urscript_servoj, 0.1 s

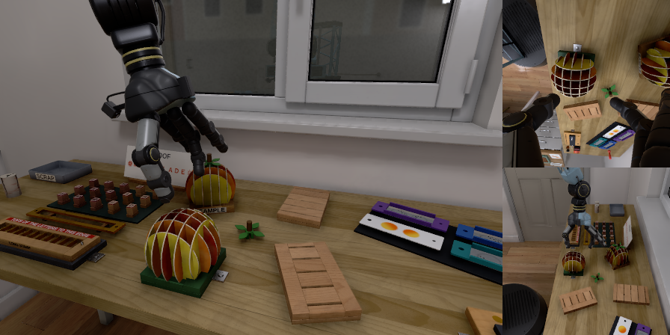R joints 14 35 -3 122 -30 29 31, 546 -228 167, -12 -25 -96, 93 -36 -2, 91, tips 0 -60 176, 30 125 157, 0 54 178, -30 125 157. Torso joints 596. Camera 87 -297 344, 93 -10 -34, -11 -99 0
servoj([0.2504, 0.6131, -0.0545, 2.1245, -0.5268, 0.5088, 0.5487])
rq_move(103)
set_thumb([0.000, -0.060, 0.176])
set_index([0.030, 0.125, 0.157])
set_middle([0.000, 0.054, 0.178])
set_ring([-0.030, 0.125, 0.157])
set_torso([0.596])

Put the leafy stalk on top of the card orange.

servoj([0.4090, 0.6385, -0.0134, 2.0371, -0.3415, 0.4931, 0.2075])
rq_move(129)
set_thumb([0.000, -0.054, 0.176])
set_index([0.030, 0.124, 0.157])
set_middle([0.000, 0.042, 0.178])
set_ring([-0.030, 0.124, 0.157])
